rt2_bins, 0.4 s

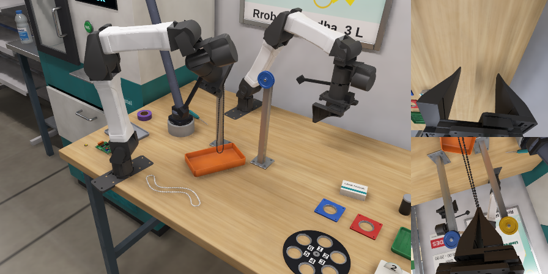R 247 -56 253, -17 77 -61, -98 -15 10, 1. L 397 295 106, -1 1 -100, -3 100 1, 75. Camera 904 -754 731, -60 59 -54, 70 71 -1

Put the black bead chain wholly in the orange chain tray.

0 127 135 124 127 127 130 255 128 128 128 128 128 128 0
